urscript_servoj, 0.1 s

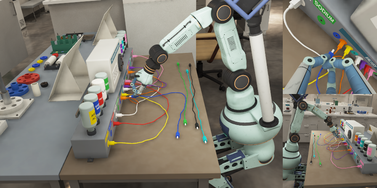R joints -5 -3 114 -23 25 110, 531 6 78, 53 -10 -84, 2 -99 13, 5, tips 0 -7 146, -10 -6 127, -7 11 149. Torso joints 12. Base. Camera 560 1313 767, -4 -88 -47, -99 9 -9
servoj([-0.0888, -0.0590, 1.9951, -0.4041, 0.4362, 1.9186])
rq_move(246)
set_thumb([0.000, -0.007, 0.146])
set_index([-0.010, -0.006, 0.127])
set_middle([-0.007, 0.011, 0.149])
set_torso([0.012])
set_base([0.000, 0.000, 0.0000])

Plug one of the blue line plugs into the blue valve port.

servoj([-0.0968, 0.0181, 1.9240, -0.3846, 0.4299, 1.8961])
rq_move(255)
set_thumb([0.000, 0.005, 0.140])
set_index([-0.010, -0.005, 0.127])
set_middle([0.003, -0.004, 0.142])
set_base([0.000, 0.000, -0.0001])
